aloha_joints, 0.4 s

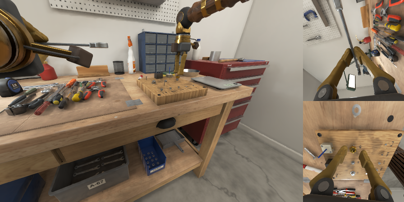R joints 109 36 55 56 116 79 117, 598 -371 82, 0 1 -100, -97 25 0, 34. L joints 136 -12 33 134 33 97 -104, 482 81 183, 100 5 0, 0 0 -100, 4. Torso joints 381. Camera 173 -37 172, 82 -36 -44, -40 -92 1
[2.378, -0.211, 0.569, 2.331, 0.585, 1.685, -1.807, 0.04, 1.906, 0.635, 0.958, 0.979, 2.029, 1.384, 2.046, 0.34, 0.381]

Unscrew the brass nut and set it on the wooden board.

[2.378, -0.210, 0.570, 2.332, 0.584, 1.686, -1.806, 0.00, 1.905, 0.625, 0.931, 0.967, 2.052, 1.372, 2.320, 0.34, 0.381]
